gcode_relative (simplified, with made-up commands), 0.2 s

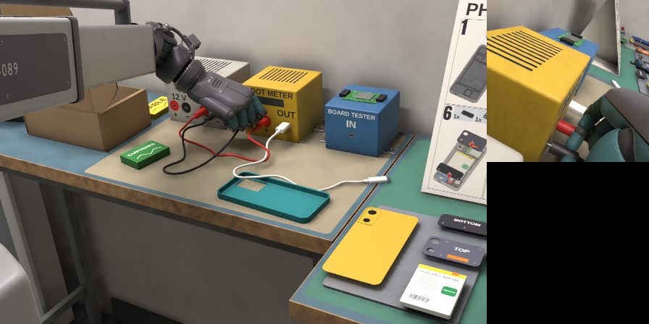R 807 126 26, 34 -9 -94, 2 -99 10, 0, tips 17 37 104, 19 57 103, 7 32 71, -8 29 64, -17 31 57. Base. Camera -91 -433 505, 75 48 -46, 50 -86 -8

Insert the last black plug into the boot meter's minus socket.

G91 G1 X8.0 Y-0.9 Z0.1 A0.0 B0.0 C0.0 S0.3
M100 (thumb) 0.4 5.1 -4.9
M100 (index) 0.1 -4.3 -5.4
M100 (little) 0.3 -0.1 -1.5
